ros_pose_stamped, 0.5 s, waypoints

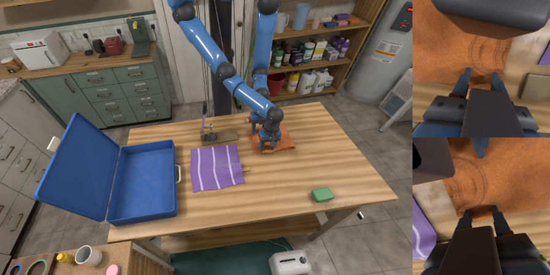R 603 105 31, 0 0 -100, 5 100 0, 48. L 486 99 31, 17 0 -98, -5 -100 -1, 48. Base. Camera 1173 -219 837, -66 2 -75, 13 99 -8
right_pose: {position: {x: 0.6029, y: 0.1046, z: 0.0308}, orientation: {x: 0.023, y: 1.000, z: 0.000, w: 0.001}}
right_gripper: {position: 0.0478}
left_pose: {position: {x: 0.4862, y: 0.0989, z: 0.0310}, orientation: {x: -0.996, y: 0.026, z: -0.087, w: 0.004}}
left_gripper: {position: 0.0480}
base: {forward: 0.0000, left: 0.0000, turn_left: 0.000}

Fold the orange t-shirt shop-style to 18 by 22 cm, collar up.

right_pose: {position: {x: 0.6022, y: 0.1041, z: 0.0225}, orientation: {x: 0.023, y: 1.000, z: 0.000, w: 0.001}}
left_pose: {position: {x: 0.4866, y: 0.0989, z: 0.0278}, orientation: {x: -0.996, y: 0.026, z: -0.087, w: 0.004}}
base: {forward: 0.0000, left: -0.0001, turn_left: 0.000}
